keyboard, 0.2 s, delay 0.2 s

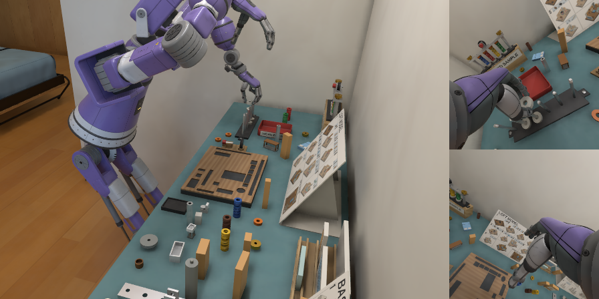R 99 248 1188, 0 100 0, 96 0 -27, 96, tips 15 -12 123, 21 106 124, 4 106 125, -13 107 122. L 154 613 1647, 0 100 0, -96 0 26, 24, tips 15 -27 124, 24 -65 125, 6 -67 125, -10 -43 55. Base. Camera 1552, 3 47 88, 100 -6 0

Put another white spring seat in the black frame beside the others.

L> a3 f6 s10 x15 thumb 0 1 1
